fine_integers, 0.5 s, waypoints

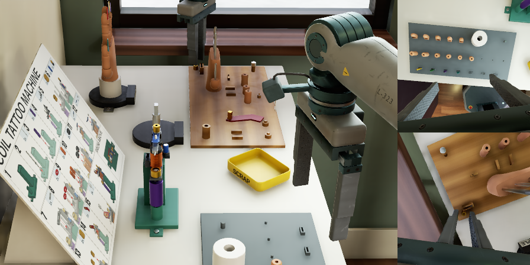R 492 -663 44, 0 0 -100, 68 73 0, 27. L 528 194 178, 0 0 -100, 0 -100 0, 128. Base. Camera 914 925 767, -23 -83 -50, -97 25 1
49212,-66296,4362,-11509,-29204,-42,2714,52751,19441,17792,-31394,-20,35,12800,0,0,0

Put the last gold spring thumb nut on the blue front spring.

49337,-66299,2386,-11517,-29200,-44,2714,52746,19441,17796,-31413,-20,35,12800,1,0,1
